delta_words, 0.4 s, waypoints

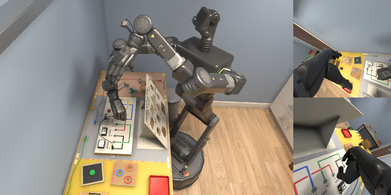R -124 982 801, -4 100 -6, 55 -3 -83, 9, tips 18 30 107, 18 65 108, 6 43 75, -10 40 66, -21 39 60. L -87 541 677, 0 100 0, 75 0 66, 96, tips 15 12 123, 21 -106 124, 4 -106 125, -13 -107 122, -28 -104 102. Base. Camera 1118, 2 70 71, 100 -4 0

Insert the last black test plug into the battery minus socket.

R left 12 down 17 away 68 tipaway 8 ccw 14 tipright 7t500500500i500500500m500500500r500500500l500500500 L down 1 near 1 tipaway 0 B500500500
